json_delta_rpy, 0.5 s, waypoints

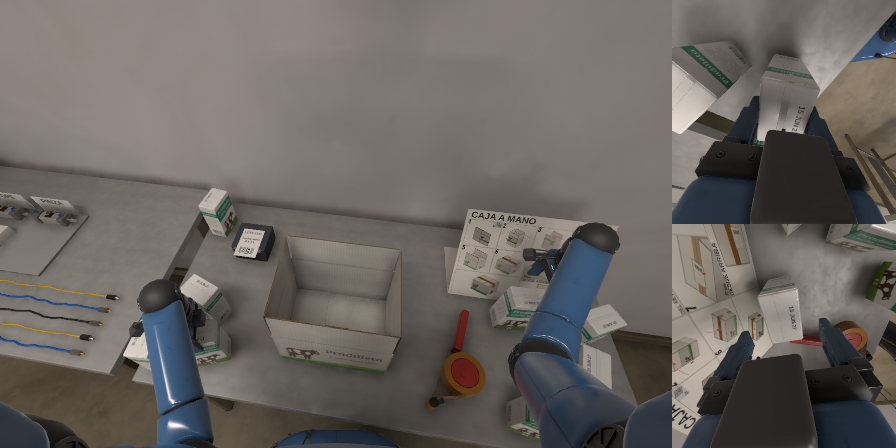R 487 -541 217, 0 0 -100, -100 9 0, 94. L 387 363 153, 0 0 -100, -98 -21 0, 63. Base. Head 0 52. Camera 106 0 975, 62 0 -78, 0 -100 0

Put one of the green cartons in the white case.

{"right": {"position": {"x": -0.3, "y": -0.2, "z": -0.5}, "grip": 0.96}, "left": {"position": {"x": 40.0, "y": -60.0, "z": 60.0}, "rotation": {"roll": -1.4, "pitch": -1.6, "yaw": 8.6}, "grip": 0.57}, "base": {"forward": 0.0, "left": -0.1, "turn_left": 0.0}}
